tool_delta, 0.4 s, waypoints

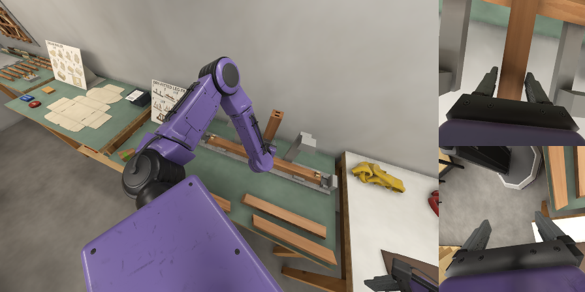R 377 506 -113, -32 93 -20, 48 34 81, 94. L 237 582 454, 38 42 83, -91 0 41, 58. Base. Head 52 54. Camera 807, 0 81 59, 100 0 0

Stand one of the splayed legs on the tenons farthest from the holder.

R500500500 L501500491500500500508 B500500500
